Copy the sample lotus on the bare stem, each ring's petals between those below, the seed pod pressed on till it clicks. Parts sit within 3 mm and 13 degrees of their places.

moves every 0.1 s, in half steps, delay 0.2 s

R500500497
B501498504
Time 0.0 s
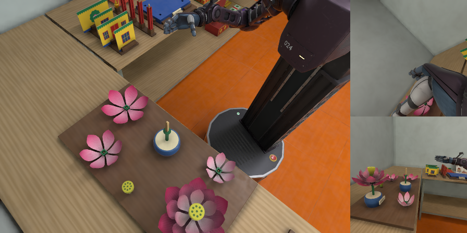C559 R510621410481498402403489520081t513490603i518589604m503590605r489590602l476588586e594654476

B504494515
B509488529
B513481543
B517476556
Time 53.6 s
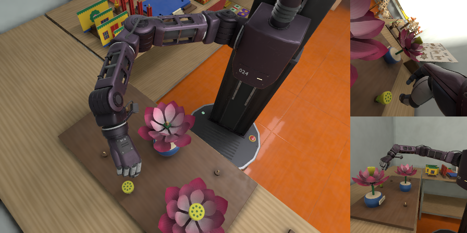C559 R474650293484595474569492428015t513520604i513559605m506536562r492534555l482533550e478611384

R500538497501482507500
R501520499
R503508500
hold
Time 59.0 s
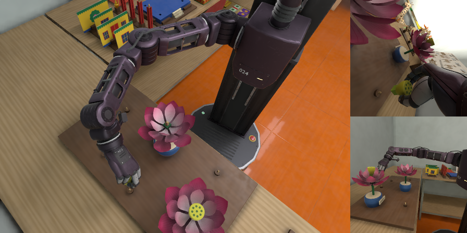C559 R473647292480593469579497439030t513518605i520561606m505559605r491535549l482534544e479607383

R558408580503498497500e485454575
R565424587504498496500r500501499e488462577
R567440588506498495500i499493498e490470578
R564458585507498496500
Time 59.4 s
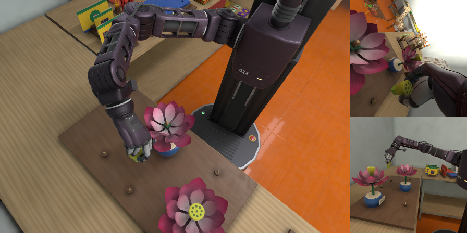C559 R483628306481593469580497440029t513518605i520560606m505559605r492535547l481535543e477598398

R560472581
R552488570
R543498558
R530508541
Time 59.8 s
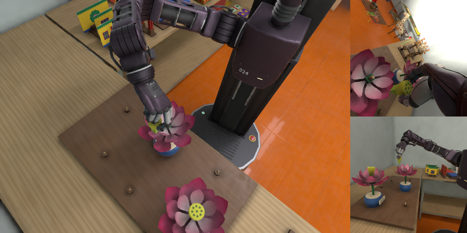C559 R493621320482594472580497440029t513518605i520560605m505559605r492536547l481535543e476595408

R520512525
R512510513501500499500
hold
hold
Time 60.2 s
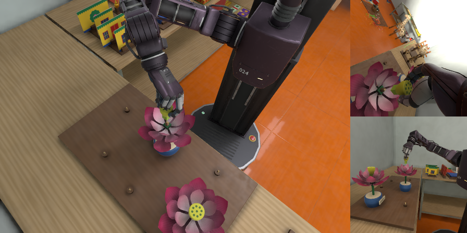C559 R499621329483594472580497440029t513518605i520560605m505559605r492536547l481535543e475597415

hold
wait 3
R502514496504506502500
R500528494508510503500e502494496
R502536496
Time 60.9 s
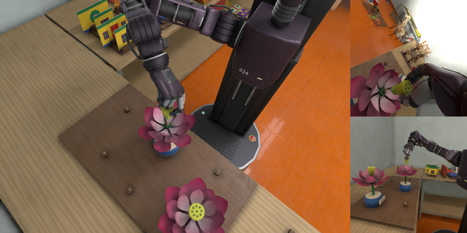C559 R500622329483595472580497440029t513518605i520560605m505559605r492536547l481535543e475597416

R504532499504504502500
R503524500500502500500
R503518500
R503516500
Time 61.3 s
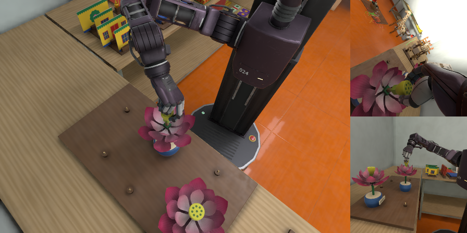C559 R500628329481595477577500436029t513518605i520560605m505559605r492536547l481535543e475597415

R503518500
R501516499
R500512500
hold
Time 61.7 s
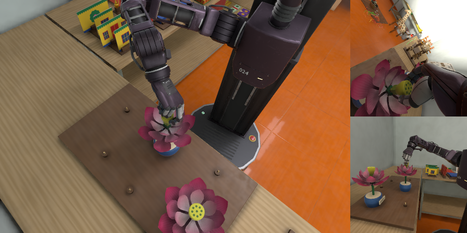C559 R500632329481595477577500436030t513518605i520560605m505559605r492536547l481535543e474599415

Rt502512497i499494499
hold
hold
hold
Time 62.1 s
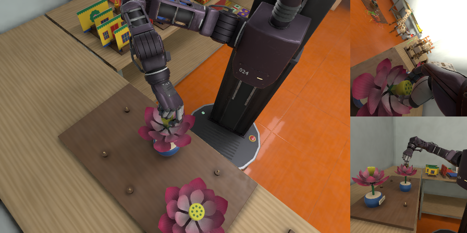C559 R500633329481595477577500436030t513518605i520560605m505559605r492536547l481535543e474599415

R503502500t502515496i499491498m500493498
Rt502525492i499486497m500489496r500500501l501499501
R503504500t503531488i498483495m500486494
R503508500t503531488m499486494
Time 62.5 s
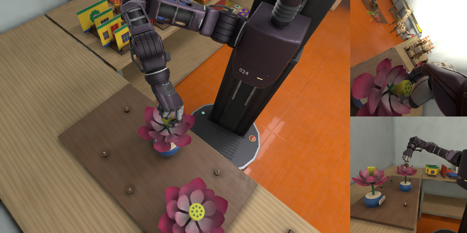C559 R500633329481595477577500436029t513518604i520561605m505559605r492536547l481535543e474599416

R503510500t503532488i498482495m499485494r500501499
R503514500t504532488l500501499
R501516499
R501518499
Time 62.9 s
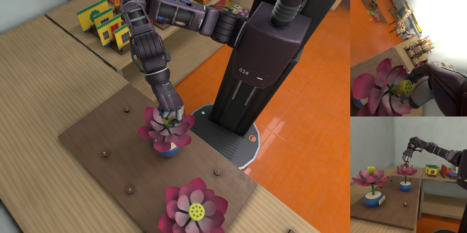C559 R500633329481595476577500436028t512519604i520560605m504558605r492536548l482535543e474599416

hold
hold
R501508499
R501502499
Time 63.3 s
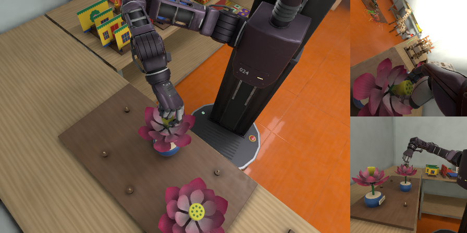C559 R500634329480595476577499436028t511519604i520560605m504558604r492537547l482536543e474600416

R501498499
R501494499
R501494499
hold
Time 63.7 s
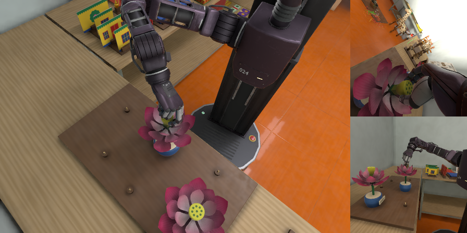C559 R500633329481595477577500436028t512519604i521560605m504558604r492537547l482536543e474600416

hold
Rt504525492i497486496m500489496
R503500500t501509498i499495499m500496499
Rt500499500i500501500m500501500
R503498500t500497500i501503500m500503500
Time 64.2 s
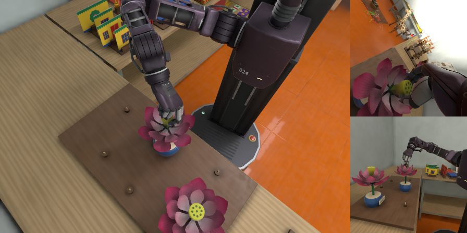C559 R500633329481595477577500436028t513519604i520560605m505558605r492537547l482536543e474600415

R503486500t500495500i500505500m500505500
R503470500t500489500i500511500m500512500r500498503l500499503e506484500
R504448502t500492500i499507500m500509500r500499503l501498504e509474497
R506432503t500495500m501506500r500498506l501498505
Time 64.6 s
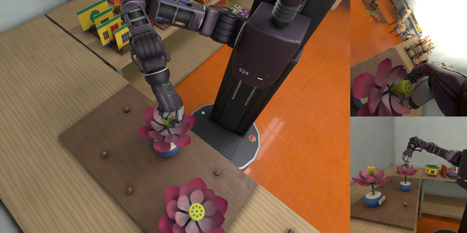C559 R500632329481595477577500436036t513515604i521564606m505562605r492536547l482536543e474598415

R507422504t499500500m501501500r500500504l500499503
R507422504t500501500i500499500l500500502
R507432504r500500502l500500501
R507444504l500500501
